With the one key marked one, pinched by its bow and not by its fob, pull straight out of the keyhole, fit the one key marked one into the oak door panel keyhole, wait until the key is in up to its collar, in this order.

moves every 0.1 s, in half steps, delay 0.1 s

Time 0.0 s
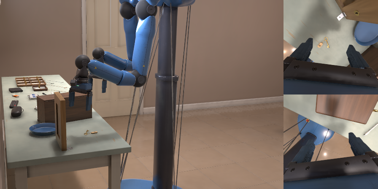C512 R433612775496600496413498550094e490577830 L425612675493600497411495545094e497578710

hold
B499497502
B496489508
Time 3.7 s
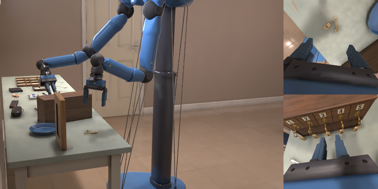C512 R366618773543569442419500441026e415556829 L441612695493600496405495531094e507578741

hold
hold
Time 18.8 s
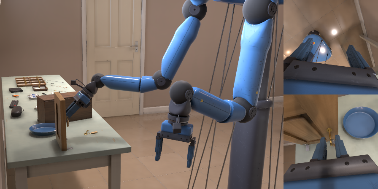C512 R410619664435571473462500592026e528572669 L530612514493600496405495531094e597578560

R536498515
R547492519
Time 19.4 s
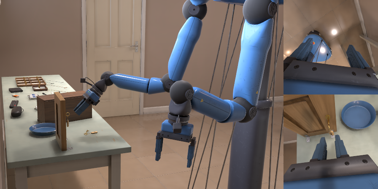C512 R421616668435571473462500592026e539576669 L530612514493600496405495531094e597578560

hold
hold
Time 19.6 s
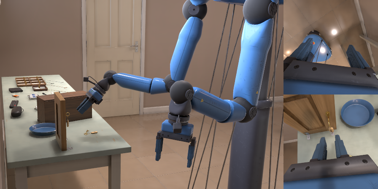C512 R425615670435571473462500592026e542576669 L530612514493600496405495531094e597578560

hold
hold
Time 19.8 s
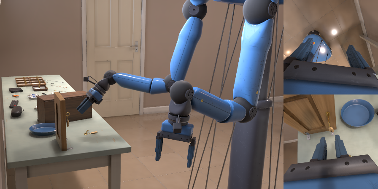C512 R425615669435571473462500592026e542576669 L530612514493600496405495531094e597578560

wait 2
R501500503
hold
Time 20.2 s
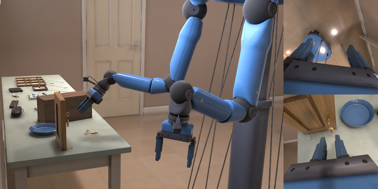C512 R425615670435571473462500592026e541576669 L530612514493600496405495531094e597578560

hold
hold
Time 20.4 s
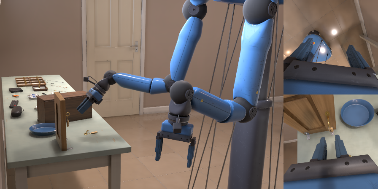C512 R425615670435571473462500592026e541576669 L530612514493600496405495531094e597578560

hold
hold
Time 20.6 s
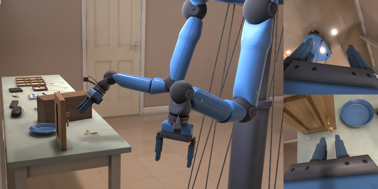C512 R425615670435571473462500592026e541576669 L530612514493600496405495531094e597578560

hold
hold
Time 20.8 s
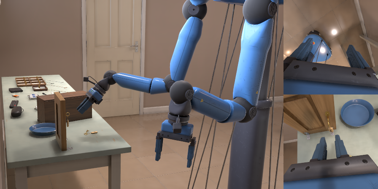C512 R425615670435571473462500592026e541576669 L530612514493600496405495531094e597578560

hold
hold
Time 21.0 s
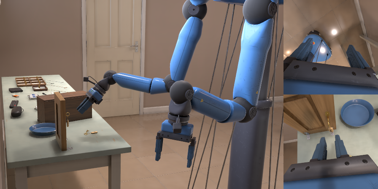C512 R425615670435571473462500592026e541576669 L530612514493600496405495531094e597578560

hold
hold
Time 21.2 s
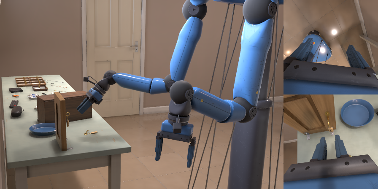C512 R425615670435571473462500592026e541576669 L530612514493600496405495531094e597578560

hold
hold
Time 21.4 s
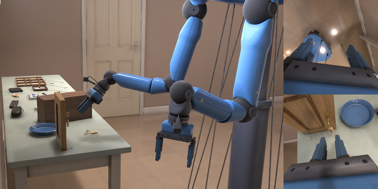C512 R425615670435571473462500592026e541576669 L530612514493600496405495531094e597578560

hold
hold
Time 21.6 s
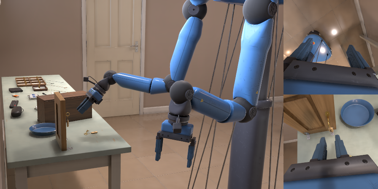C512 R425615670435571473462500592026e541576669 L530612514493600496405495531094e597578560

done
